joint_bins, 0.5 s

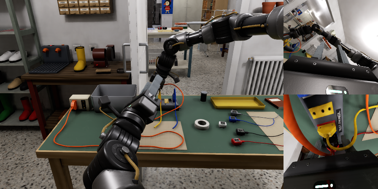R joints 71 65 -90 60 -51 7 76, 557 -632 914, 34 7 -94, -19 98 0, 64. L joints 44 -2 -56 73 -31 37 -97, 470 -223 1151, -19 -90 39, -64 41 64, 40. Torso joints 836. Camera 364 289 1358, 24 -88 -42, -97 -25 -2

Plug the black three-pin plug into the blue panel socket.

156 143 139 151 95 117 131 148 128 128 128 128 128 128 128 93 128
